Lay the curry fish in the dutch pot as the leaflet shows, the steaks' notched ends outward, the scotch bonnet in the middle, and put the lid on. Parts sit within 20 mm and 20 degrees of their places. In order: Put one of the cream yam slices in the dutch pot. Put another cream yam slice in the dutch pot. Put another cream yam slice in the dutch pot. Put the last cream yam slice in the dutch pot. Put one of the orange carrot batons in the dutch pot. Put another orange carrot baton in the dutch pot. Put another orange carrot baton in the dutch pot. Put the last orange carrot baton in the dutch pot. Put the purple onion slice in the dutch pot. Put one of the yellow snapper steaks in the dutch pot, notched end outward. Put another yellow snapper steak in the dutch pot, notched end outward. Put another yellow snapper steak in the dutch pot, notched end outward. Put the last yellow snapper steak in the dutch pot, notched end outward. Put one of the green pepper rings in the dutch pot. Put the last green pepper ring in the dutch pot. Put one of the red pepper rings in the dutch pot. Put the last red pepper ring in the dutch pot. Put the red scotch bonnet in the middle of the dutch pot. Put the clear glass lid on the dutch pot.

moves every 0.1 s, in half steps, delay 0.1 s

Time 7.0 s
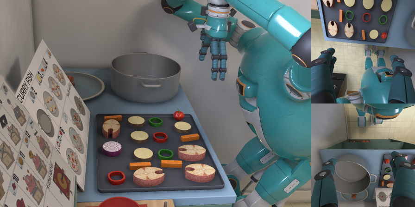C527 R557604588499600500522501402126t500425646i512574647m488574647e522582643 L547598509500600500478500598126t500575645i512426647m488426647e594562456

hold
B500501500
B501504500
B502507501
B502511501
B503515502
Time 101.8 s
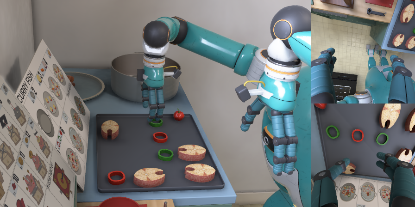C527 R507631493500600501534501406063t500459645i512540646m488540647e523590566 L561598405500600499472500596126t500575645i512426647m488426647e613566359

R507512381
R507516381
R508526383e496508392
R507534391e504506399
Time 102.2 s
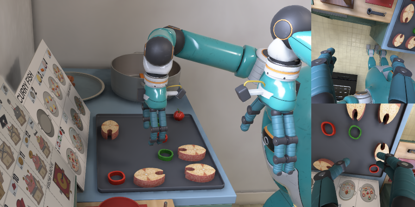C527 R509634467500600501533501406063t500459645i512540646m488540647e518591541 L561598405500600500472500596126t500575645i512426647m488426647e613566359

R506540417497502501500
R504542450
R500534477
R498522493
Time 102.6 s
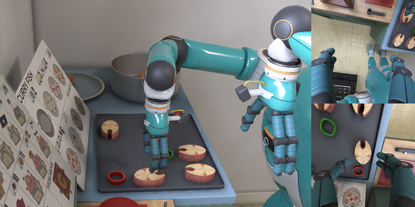C527 R510643451500600500532500405063t500459645i512540646m488540647e519594524 L561598405500600500472500596126t500575645i512426647m488426647e613566359

R500512500
hold
hold
hold
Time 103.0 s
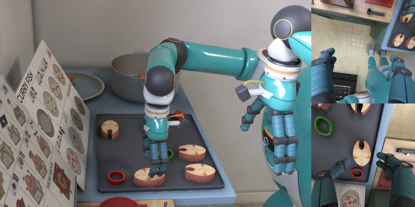C527 R510645451500600500532500405063t500459645i512540646m488540647e519596524 L561598405500600500472500596126t500575645i512426647m488426647e613566359

R499504504
R497512507502502501500
R497520507
R498522506500502500500
R499522504
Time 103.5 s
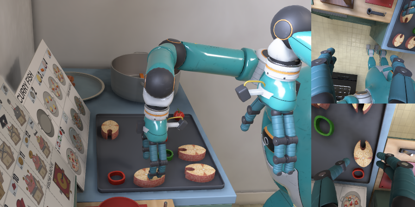C527 R509647452500600500531501405063t500459645i512540646m488540647e519597525 L561598405500600500472500596126t500575645i512426647m488426647e613566359

R499518502
R500514500
R499510502
R496506511
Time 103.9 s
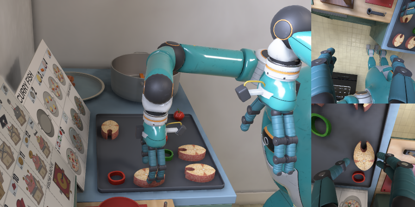C527 R509651452500600500531500405063t500459645i512540646m488540647e518599525 L561598405500600500472500596126t500575645i512426647m488426647e613566359

R493504523
R493508525
R495514519
R496516509
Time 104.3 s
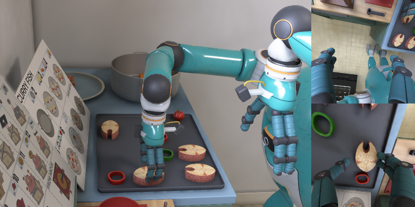C527 R508653456500600500531500405064t500459645i512540646m488540647e518600529 L561598405500600500472500596126t500575645i512426647m488426647e613566359

R499516504
hold
hold
hold
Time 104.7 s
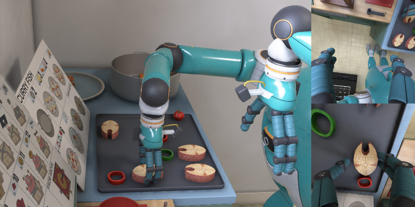C527 R508656457500600500531500405064t500459645i512540646m488540647e517602531 L561598405500600500472500596126t500575645i512426647m488426647e613566359

Rt500508500i500492500m500492500
Rt500502500i500499500m500499500
Rt500505500i500496500m500496500
Rt500506499i500495499m500495499
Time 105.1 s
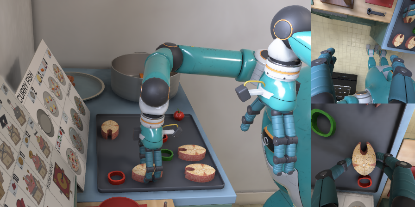C527 R508655457500600500530500405057t500463645i512537646m488537647e517602531 L561598405500600500472500596126t500575645i512426647m488426647e613566359

Rt500503500i500497500m500497500
Ri500495500m500495500
Rt500503500i500498500m500498500
Rt500506499i500497500m500497499
hold
Rt500507499i500496500m500496500
Rt500506499
hold
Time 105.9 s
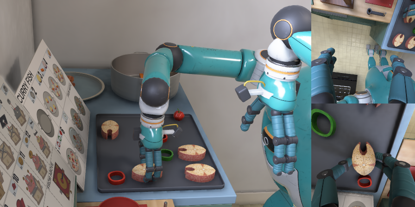C527 R508655457500600500531500405050t500467645i512534647m488534647e517602531 L561598405500600500472500596126t500575645i512426647m488426647e613566359

Rm500495499
R500488500
R501468503
R501446526500498500500
R502436563500496500500e501462560
